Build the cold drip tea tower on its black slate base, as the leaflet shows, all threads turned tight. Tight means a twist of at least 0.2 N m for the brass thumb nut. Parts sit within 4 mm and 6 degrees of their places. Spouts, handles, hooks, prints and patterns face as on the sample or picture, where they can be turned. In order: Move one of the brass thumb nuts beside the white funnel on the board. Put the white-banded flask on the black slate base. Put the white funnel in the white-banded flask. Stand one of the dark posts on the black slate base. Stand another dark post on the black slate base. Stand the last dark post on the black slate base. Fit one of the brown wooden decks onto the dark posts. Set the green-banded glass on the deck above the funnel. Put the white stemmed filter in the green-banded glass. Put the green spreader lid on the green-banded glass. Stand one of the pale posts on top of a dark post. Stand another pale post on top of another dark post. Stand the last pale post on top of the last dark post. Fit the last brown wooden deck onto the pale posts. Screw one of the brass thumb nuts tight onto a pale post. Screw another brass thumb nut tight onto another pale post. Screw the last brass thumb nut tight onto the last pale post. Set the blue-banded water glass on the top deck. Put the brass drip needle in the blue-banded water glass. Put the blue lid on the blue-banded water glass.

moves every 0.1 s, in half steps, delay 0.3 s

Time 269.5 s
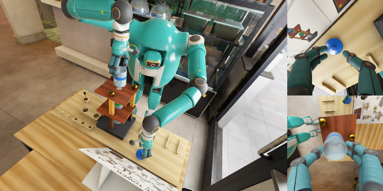C542 R486584382501600500456500410052t500463645i512532647m488532647e426540425 L526670331501600500467501594038t500528646i512473647m488473647e580591377

R499506497501498503500
R497514496
R499516497501500503500
R500512500
R502516501
R500520500
R500516500
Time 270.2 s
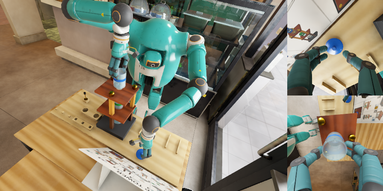C542 R486586381499600500457500410052t500463645i512532647m488532647e426541425 L526670331501600500467501594038t500528646i512473647m488473647e580590377

R498510499
hold
R500500500
hold
hold
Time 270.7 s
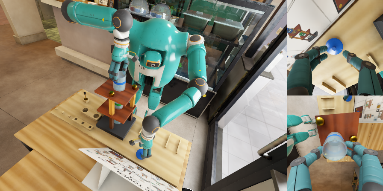C542 R486591381499600500457500410052t500463645i512532647m488532647e426543424 L526670331501600500467501594038t500528646i512473647m488473647e580590377

Rt500507499i500494499m500495499
R500500500500498500500t500501500i500499500m500499500
Rt500499500i500502500m500502500
R500498500t500497500i500503500m500503500
R500492500t500496500i500504500m500504500
R500484500t500492500i500509500m500510500
R500472500t500494500i500509500
R500464500t500497500
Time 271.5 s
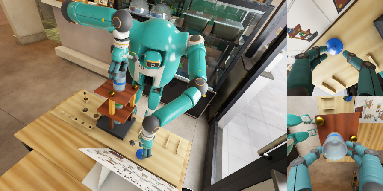C542 R486591381499600500458500409056t500461645i512534647m488534647e426543424 L526670331501600500467501594038t500528646i512473647m488473647e580590377

R500470500
R500480500t500501500
hold
hold
hold
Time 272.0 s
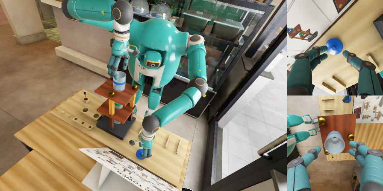C542 R486583381499600500458499409072t500454645i512544647m488543647e427540425 L526670331501600500467501594038t500528646i512473647m488473647e580590377

R500490500t500508500i500492500m500492500
R496480503t500512500i500488500m500488500
R485474510t500512500i500488500m500488500
R471480520t500511500i500488500m500489500
R453504531t500504499i500497499m500497499
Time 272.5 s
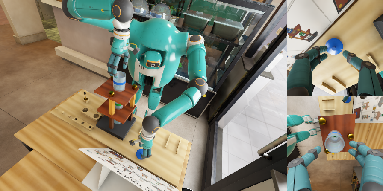C542 R486582381499600500458500409070t500456645i512543647m488543647e427539425 L526670331501600500467501594038t500528646i512473647m488473647e580591377

R442534539t500503500i500497500m500497500
R436554542t500503500i500497500m500498500e439522558
R436562542t500508499i500493499m500494499e440524563
R439566542501502498500t500502500i500498500m500499500e445530563
R440568540t500506499i500495499m500495499e450528566
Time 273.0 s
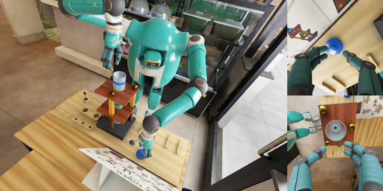C542 R476581388499600500458499409043t500469645i512530646m488530646e419539433 L526670331501600500467501594038t500528646i512473647m488473647e580590377

R440572540500500500500t500498501i500501501m500501501
R440568540
R439570542500500500500
R439570542t500498500i500501500
R441568541
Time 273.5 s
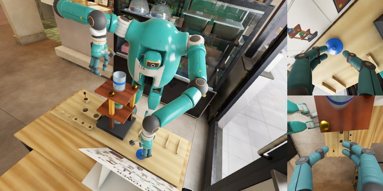C542 R459600399500600500457499410033t500475645i512525646m488525646e404547450 L526670331501600500467501594038t500528646i512473647m488473647e581591376

R441570541
R440572540
R442572539
R446576537
R450578534498500499500
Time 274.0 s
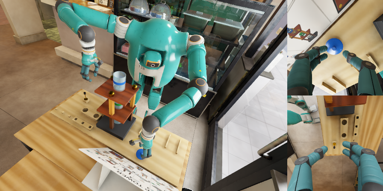C542 R442619410500600500457499410038t500472645i512527647m488527647e397551470 L526670331501600500467501594038t500528646i512473647m488473647e581591376

R454580530
R464580524
R478572515
R488560509
R494542503
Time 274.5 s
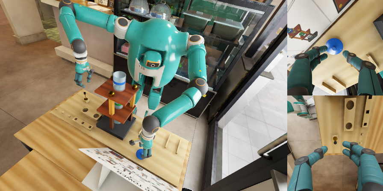C542 R427641419501600499457499410038t500472645i512527647m488527647e395554482 L526670331501600500467501594038t500528646i512473647m488473647e581591376

R500524500e500506488
R500512500
hold
hold
hold
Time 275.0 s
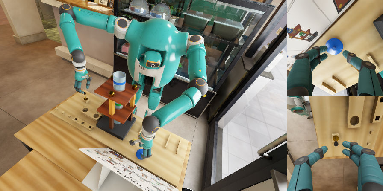C542 R424655422500600499457499410038t500472645i512527647m488527647e395559480 L526670331501600500467501594038t500528646i512473647m488473647e581591376

hold
R500508500501502498500t500505500i500495500m500495500
R502516501
R502522501t500505500i500495500m500494500
R500522500t500505500i500495500m500494500
R500516500t500505500i500495500m500494500
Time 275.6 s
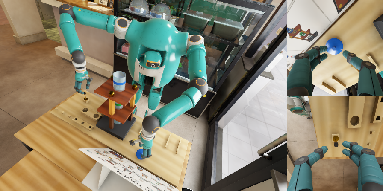C542 R424656422501600499457499410037t500472645i512526647m488527647e395559480 L526670331501600500467501594038t500528646i512473647m488473647e581591376

R500510500t500505500i500495500m500494500
R500506500t500505500i500495500m500494500
Rt500505500i500495500m500494500
Rt500505500i500495500m500494500
Rt500505500i500495500m500494500
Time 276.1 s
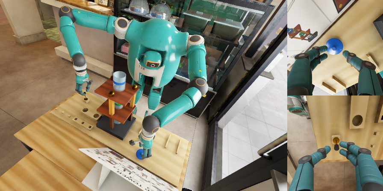C542 R424661422501600499456500410020t500481645i512518647m488518647e395562478 L526670331501600500467501594038t500528646i512473647m488473647e581591376

Rt500505500i500495500m500494500
Rt500505500i500495500m500494500
Rt500500499i500494500m500499500
Rt500503498i500497498m500497498
Rt500506497i500496497m500495497
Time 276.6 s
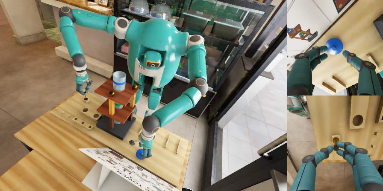C542 R424661422501600499456500410007t500487645i512512647m488511647e395562478 L526670331501600500467501594038t500528646i512473647m488473647e581591376

Rt500509496i500496497m500494497
R500498500t500507498i500497499m500496499
R500490500i500496499
R500476500
R500456500i500495498m500496498
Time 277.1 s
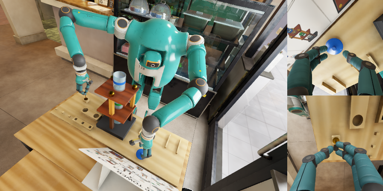C542 R424661422501600499456500410003t500488645i512510646m488508646e395562478 L526670331501600500467501594038t500528646i512473647m488473647e581591376

R501436498m500495498
R507418495
R511406492
R518400487i500494498
R526402482t500507497m500495498
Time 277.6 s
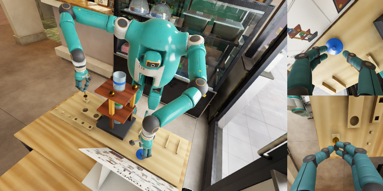C542 R424652422501600499456499410003t500489645i512511647m488508647e395557481 L526670331501600500467501594038t500528646i512473647m488473647e581591376

R535406478i500493497m500494497
R540410472t500508496m500493497
R547414469e503486456
R550418466t500508497m500494498
R554420463
